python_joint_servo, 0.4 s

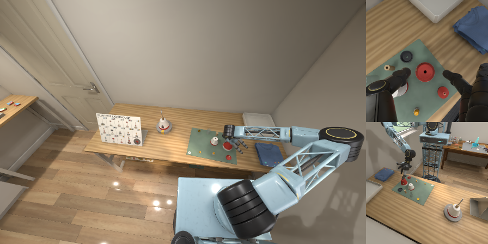R joints 67 82 59 130 48 -78 36, 581 -205 156, 31 -39 -87, -78 -62 0, 79, tips 0 -52 176, 30 123 159, 0 50 178, -30 125 157. Torso joints 743. Camera 16 206 1089, 63 2 -78, 3 -100 0
arm.servo_j([1.165, 1.439, 1.028, 2.272, 0.837, -1.353, 0.629])
arm.gripper.move(0.079)
arm.move_thumb(0.000, -0.052, 0.176)
arm.move_index(0.030, 0.123, 0.159)
arm.move_middle(0.000, 0.050, 0.178)
arm.move_ring(-0.030, 0.125, 0.157)
torso.move(0.743)

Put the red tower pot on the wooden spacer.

arm.servo_j([1.148, 1.510, 0.970, 2.218, 0.761, -1.343, 0.637])
arm.gripper.move(0.080)
arm.move_thumb(0.000, -0.053, 0.176)
arm.move_index(0.030, 0.125, 0.156)
arm.move_ring(-0.030, 0.125, 0.158)
torso.move(0.745)
